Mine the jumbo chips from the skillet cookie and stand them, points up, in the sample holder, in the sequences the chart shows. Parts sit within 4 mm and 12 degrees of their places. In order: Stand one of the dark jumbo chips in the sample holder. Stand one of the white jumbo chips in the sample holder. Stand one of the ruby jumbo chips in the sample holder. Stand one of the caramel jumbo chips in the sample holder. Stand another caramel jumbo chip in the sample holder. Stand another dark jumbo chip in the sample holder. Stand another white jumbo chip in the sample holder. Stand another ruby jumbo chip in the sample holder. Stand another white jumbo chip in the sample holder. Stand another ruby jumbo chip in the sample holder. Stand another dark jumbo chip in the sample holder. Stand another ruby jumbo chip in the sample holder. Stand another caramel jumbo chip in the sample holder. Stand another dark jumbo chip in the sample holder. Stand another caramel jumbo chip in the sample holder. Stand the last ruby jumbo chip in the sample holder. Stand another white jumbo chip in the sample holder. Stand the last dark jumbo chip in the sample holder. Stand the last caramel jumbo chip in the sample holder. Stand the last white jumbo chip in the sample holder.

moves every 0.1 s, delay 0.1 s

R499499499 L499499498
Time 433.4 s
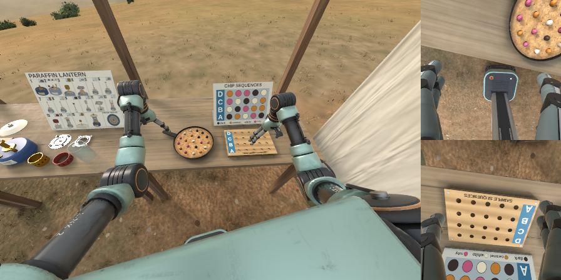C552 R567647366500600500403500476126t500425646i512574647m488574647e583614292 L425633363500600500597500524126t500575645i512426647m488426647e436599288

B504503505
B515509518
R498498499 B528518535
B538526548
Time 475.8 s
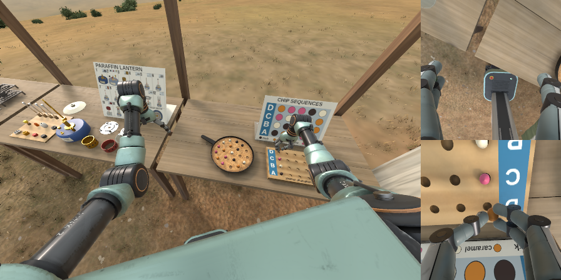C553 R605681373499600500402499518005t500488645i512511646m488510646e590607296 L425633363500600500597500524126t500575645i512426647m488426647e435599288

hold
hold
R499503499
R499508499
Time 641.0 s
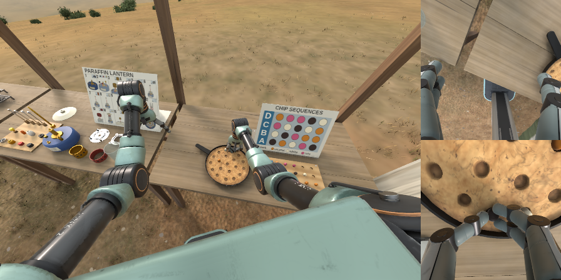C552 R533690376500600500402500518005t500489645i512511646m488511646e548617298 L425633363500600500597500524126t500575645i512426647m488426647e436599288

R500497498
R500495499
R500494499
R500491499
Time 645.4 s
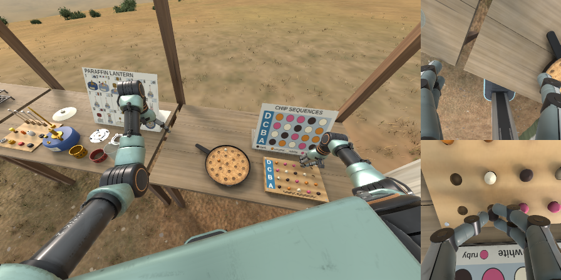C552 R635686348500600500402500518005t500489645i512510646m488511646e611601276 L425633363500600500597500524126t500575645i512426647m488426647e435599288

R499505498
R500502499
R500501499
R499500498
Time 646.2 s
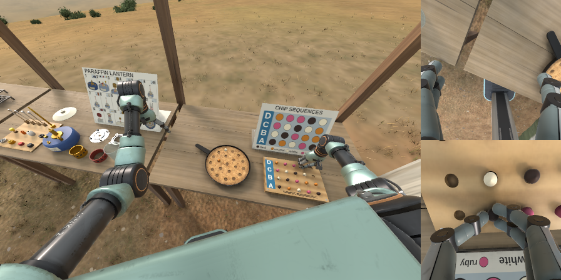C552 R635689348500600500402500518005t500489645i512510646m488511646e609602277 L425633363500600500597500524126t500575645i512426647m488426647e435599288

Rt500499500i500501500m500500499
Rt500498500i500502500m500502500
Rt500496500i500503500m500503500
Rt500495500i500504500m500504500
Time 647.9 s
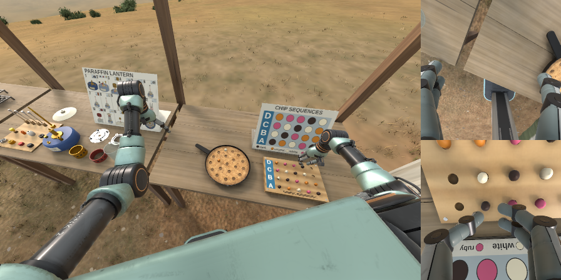C552 R630679348500600500402500518019t500482645i512517647m488518646e615597273 L425633363500600500597500524126t500575645i512426647m488426647e435599288

R446497503
R445498504
R443499504
R443499503
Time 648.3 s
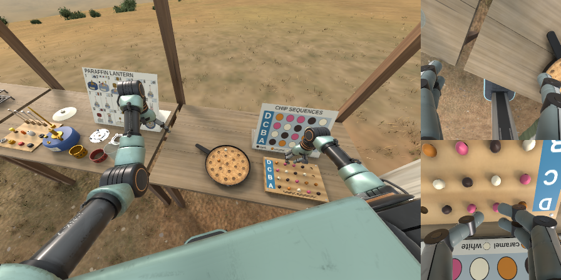C552 R609678350500600500402500518019t500482645i512517647m488518646e610604271 L425633363500600500597500524126t500575645i512426647m488426647e435599288

R444498503
R443499504
R443499504
R443499504
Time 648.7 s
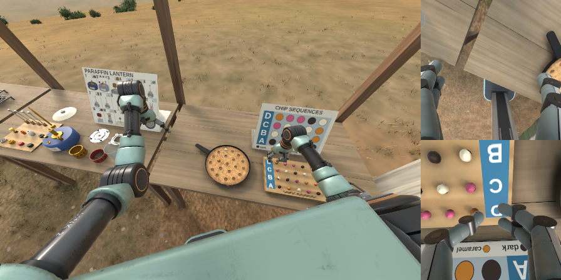C552 R585678352500600500402500518019t500482645i512517647m488518646e597615273 L425633363500600500597500524126t500575645i512426647m488426647e435599288

R443498504
R444498503
R443499503
R442499504
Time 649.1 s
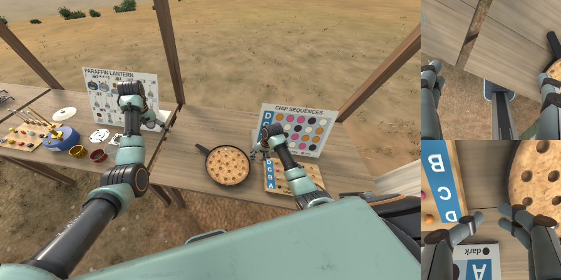C552 R561678354500600500402500518019t500482645i512517647m488518646e577624276 L425633363500600500597500524126t500575645i512426647m488426647e436599288

R443499504
R443500504
R444502503
R444503503
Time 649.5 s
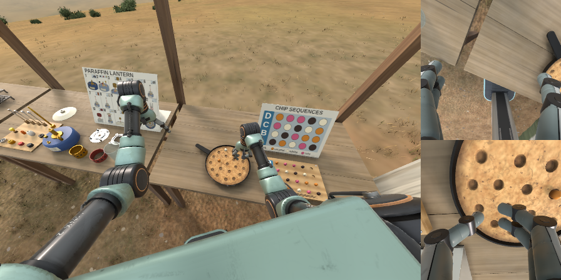C552 R537678356500600500402500518019t500482645i512517647m488518646e555628278 L425633363500600500597500524126t500575645i512426647m488426647e436599288

R448504503
R455504503
R469503502
R482502500
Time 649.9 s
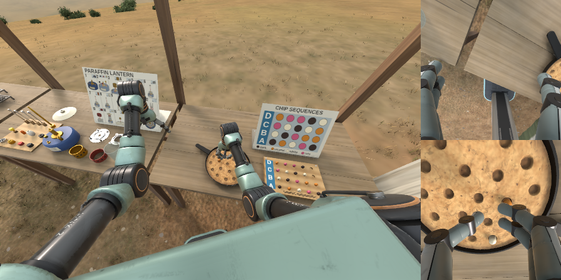C552 R515680358500600500402500518019t500482645i512517647m488518646e536625281 L425633363500600500597500524126t500575645i512426647m488426647e436599288

R492501499
hold
hold
hold
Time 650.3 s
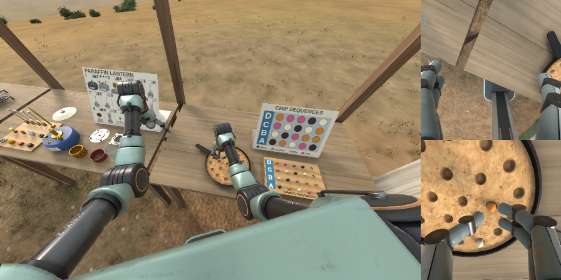C552 R510681358500600500402500518019t500482645i512517647m488518646e532624281 L425633363500600500597500524126t500575645i512426647m488426647e436599288

hold
hold
R502499499
R502499500
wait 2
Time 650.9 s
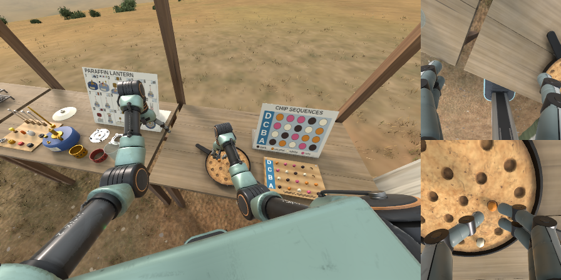C552 R510681358500600500402500518019t500482645i512517647m488518646e533624281 L425633363500600500597500524126t500575645i512426647m488426647e436599288

hold
R501504499
R501509499
R500512499
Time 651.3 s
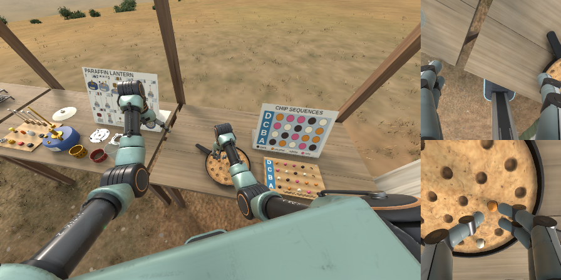C552 R511682358500600500402500518019t500482645i512517647m488518646e533624282 L425633363500600500597500524126t500575645i512426647m488426647e436599288

R500514499
R500512499
R500509499
R500506499
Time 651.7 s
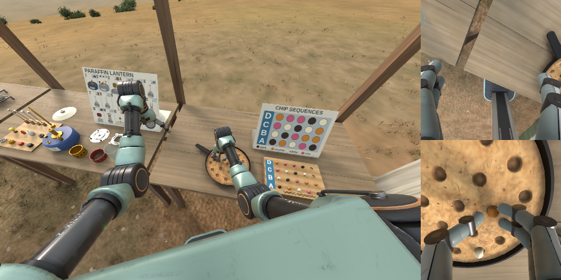C552 R510688358500600500402500518019t500482645i512517647m488518646e534624282 L425633363500600500597500524126t500575645i512426647m488426647e436599288

R500504499
hold
hold
Rt500504500i500496500m500496500
Ri500495500
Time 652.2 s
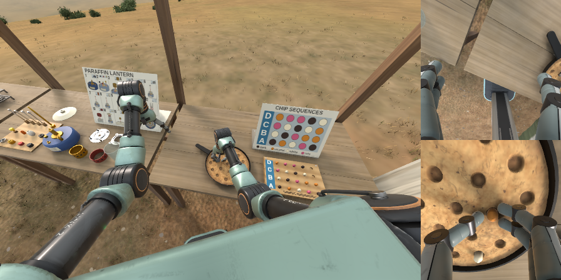C552 R510690358500600500402500518019t500482645i512517646m488518646e534624282 L425633363500600500597500524126t500575645i512426647m488426647e436599288

Rt500504500m500495500
Rt500504500i500495500m500495500
Rt500504500i500495500m500495500
Rt500499500i500495500m500499500
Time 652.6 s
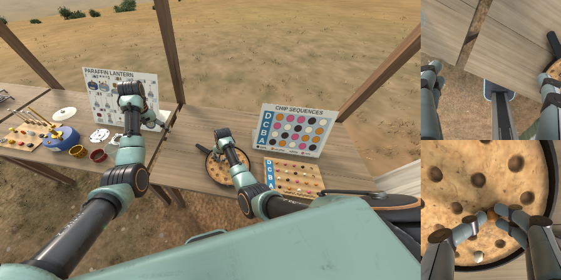C552 R510690358500600500402500518010t500486645i512512647m488513647e534624282 L425633363500600500597500524126t500575645i512426647m488426647e436599288

Rt500502499i500499499m500498499
Rt500506497i500497498m500496498
R501500499t500510496i500495497m500493497
Rt500510496
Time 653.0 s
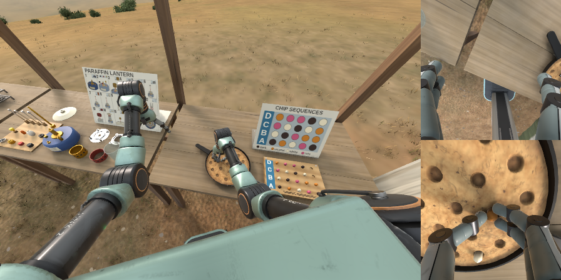C552 R510690358500600500402500518008t500487645i512510646m488512647e534624282 L425633363500600500597500524126t500575645i512426647m488426647e436599288

Ri500494498
Rm500493498
hold
hold
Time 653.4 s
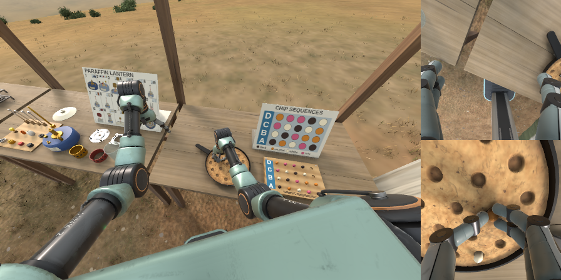C552 R510690358500600500402500518005t500488645i512510646m488511646e534624282 L425633363500600500597500524126t500575645i512426647m488426647e436599288

R500498499
R500497499
R500495499
R500494499
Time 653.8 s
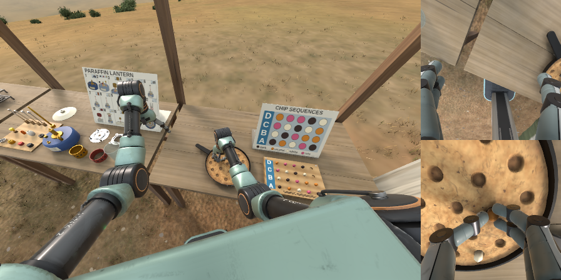C552 R510689358500600500402500518005t500488645i512510646m488511647e534624282 L425633363500600500597500524126t500575645i512426647m488426647e436599288

R500492499
R502489498
R507484497
R515481496
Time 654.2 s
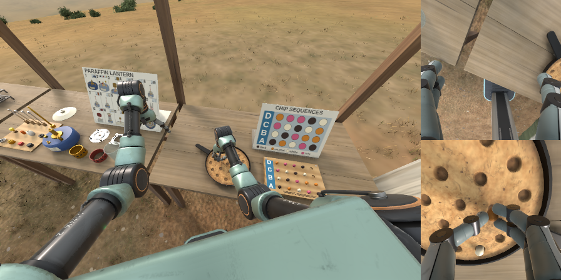C552 R511686358500600500402500518005t500488645i512510646m488511647e534624281 L425633363500600500597500524126t500575645i512426647m488426647e436599288

R529481494
R541484492
R551490490
R556495489
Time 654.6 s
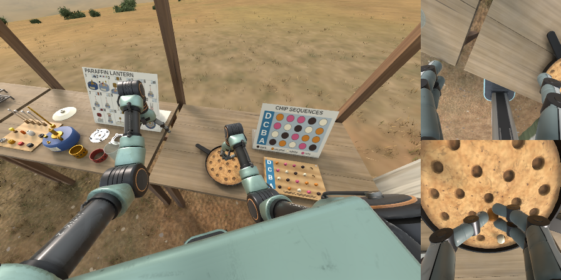C552 R524678356500600501402500518005t500488645i512510646m488511647e542627279 L425633363500600500597500524126t500575645i512426647m488426647e436599288

R557498488
R556499488
R557499488
R556499489
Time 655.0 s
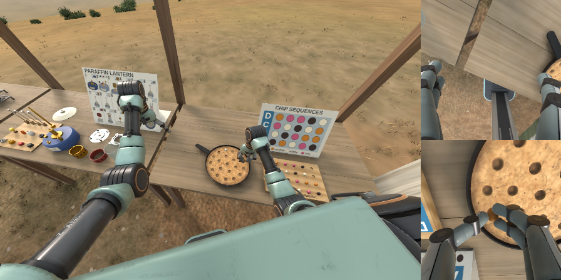C552 R549678351500600500402500518005t500488645i512510646m488511647e563628274 L425633363500600500597500524126t500575645i512426647m488426647e436599288

R556499489
R557499488
R557499488
R557499488
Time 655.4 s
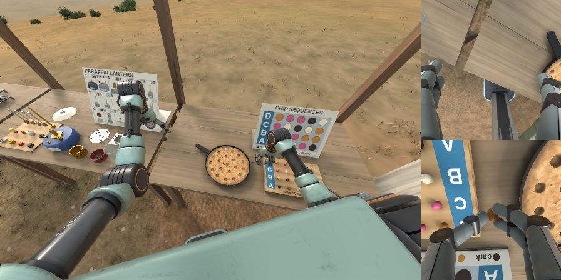C552 R573678347500600500402500518005t500488645i512510646m488511647e588622269 L425633363500600500597500524126t500575645i512426647m488426647e436599288

R556499488
R556498488
R556498489
R557499488
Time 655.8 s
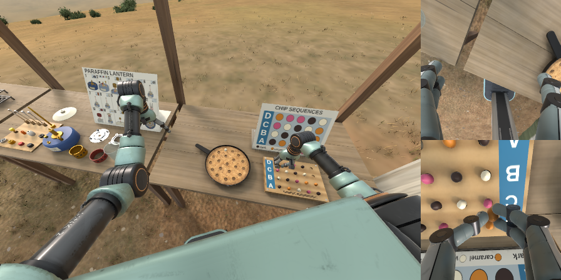C552 R597678342500600500402500518005t500488645i512510646m488511647e609607265 L425633363500600500597500524126t500575645i512426647m488426647e435599288

R555499488
R556499488
R555501488
R555502488
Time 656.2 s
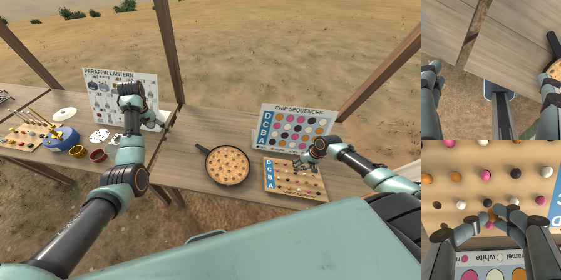C552 R621678338500600500402500518005t500488645i512510646m488511647e622590264 L425633363500600500597500524126t500575645i512426647m488426647e435599288

R551503489
R545504490
R530503492
R518502494
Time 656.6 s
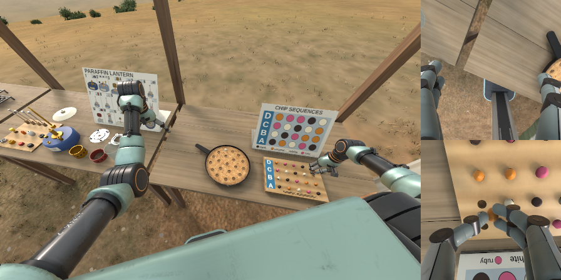C552 R642681334499600500402499518005t500488645i512510646m488511647e624585265 L425633363500600500597500524126t500575645i512426647m488426647e435599288

R507500496
hold
hold
hold
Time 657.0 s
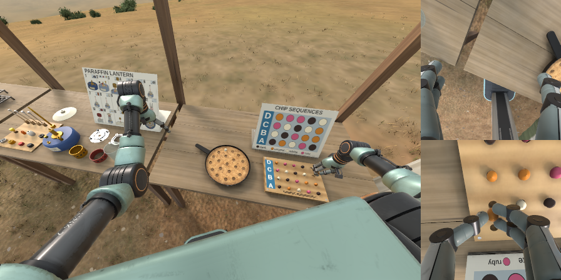C552 R645681333500600500402500518005t500488645i512510646m488511647e624586265 L425633363500600500597500524126t500575645i512426647m488426647e435599288

hold
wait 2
R498497499
Rt500507497m500492496
R499498498
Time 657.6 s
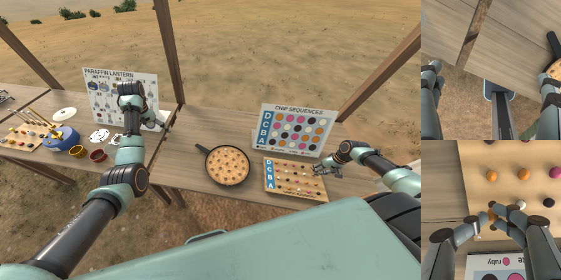C552 R645681333500600500402500518005t500488645i512510646m488511647e624586265 L425633363500600500597500524126t500575645i512426647m488426647e435599288

hold
hold
R500503499
R499508499
